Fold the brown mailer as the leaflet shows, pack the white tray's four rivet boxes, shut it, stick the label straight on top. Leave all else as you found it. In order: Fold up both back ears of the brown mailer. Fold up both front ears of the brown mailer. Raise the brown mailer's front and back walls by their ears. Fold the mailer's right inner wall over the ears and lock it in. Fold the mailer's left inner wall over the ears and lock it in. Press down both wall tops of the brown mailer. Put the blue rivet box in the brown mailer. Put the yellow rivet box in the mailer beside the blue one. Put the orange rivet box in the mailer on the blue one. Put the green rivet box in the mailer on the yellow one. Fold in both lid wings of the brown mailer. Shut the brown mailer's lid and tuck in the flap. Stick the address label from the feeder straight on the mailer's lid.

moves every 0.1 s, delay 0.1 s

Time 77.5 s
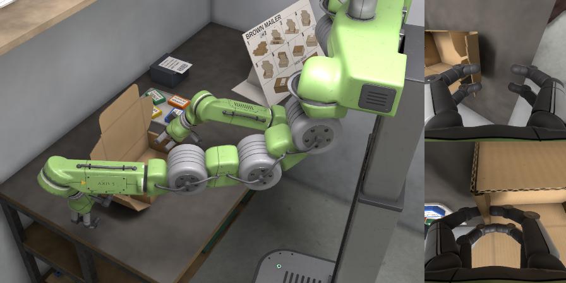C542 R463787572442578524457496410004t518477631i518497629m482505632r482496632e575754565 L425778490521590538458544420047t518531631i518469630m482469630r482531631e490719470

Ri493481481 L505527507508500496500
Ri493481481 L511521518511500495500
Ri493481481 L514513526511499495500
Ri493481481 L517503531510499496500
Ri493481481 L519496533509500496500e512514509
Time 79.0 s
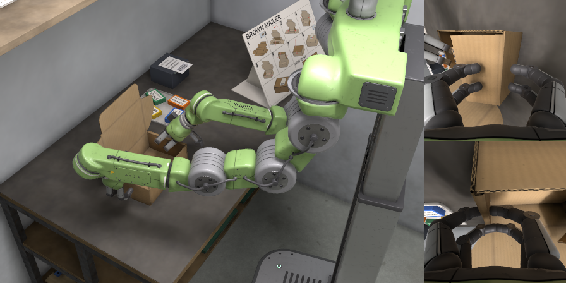C542 R463787572442578524457496410004t518477631i518497629m482505632r482496632e574756565 L444784526526583549461555426046t518531631i518470630m482470630r482531631e504733483

Ri492481481 L504513504484500509500
Ri492481481 L503513502484500510500
Ri492481481 L504513500484499510500
Ri492481480 L504512499484499511500
Ri492481480 L503511499485500511500i500499501
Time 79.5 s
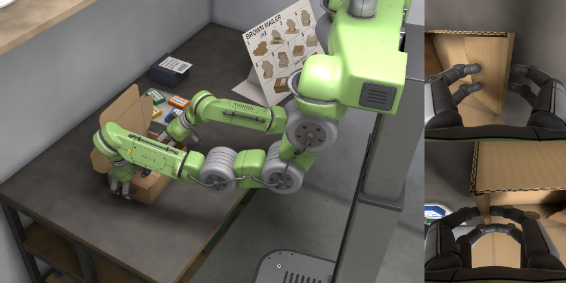C542 R463787572442578524457496410004t518477631i518497629m482505632r482496632e574756565 L445791527509597522455524414046t518531631i518469630m482469631r482531631e512739489

Rt501514493i492481480 L503509499487500510500
Ri492481480 L503508498489499508500
Ri492481480 L503508497491499507500
Ri492481480 L502507497494500505500
Ri492481480 L501503499497500503500i500501500
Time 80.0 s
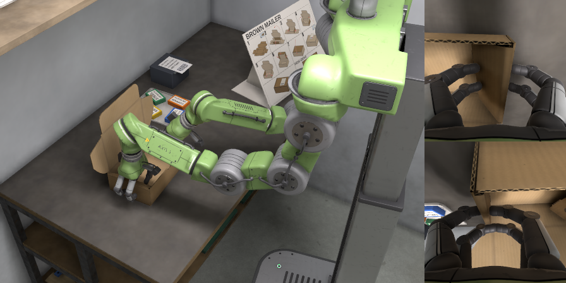C542 R463787572442578524457496410004t519477631i518497629m482505632r482496632e574756565 L445795525495600504454501411048t518531631i518468631m482469631r482531631e519744492

Rt500514494i492481480
Ri492481480 Li500502500
Ri492481480
Rt499514494i492481480 L501502500t500496500i500501500m500505500r500495500
Ri492481480 L501505500i500501500
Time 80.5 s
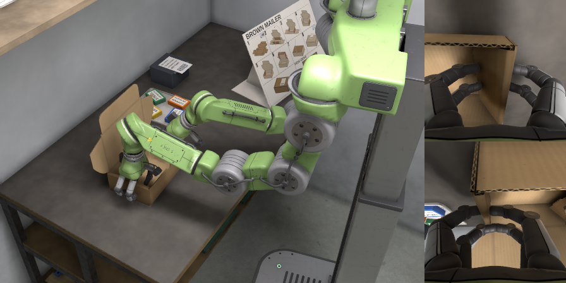C542 R463787572442578524457496410004t519477631i518497629m482505632r482496632e574756565 L445795525494600503454500411047t518531631i518468631m482470631r482531631e519744493

Ri492481480 L501508499t500496500i500499500m500501500r500495500
Rt500514493i492481480 L500508498t500495500i500499500r500495500
Ri492481480 L500508497500500500500r500495500
Ri492481480 L499507497501500499500r500495500
Ri492481480 L499506497502500499500t500498500r500495500
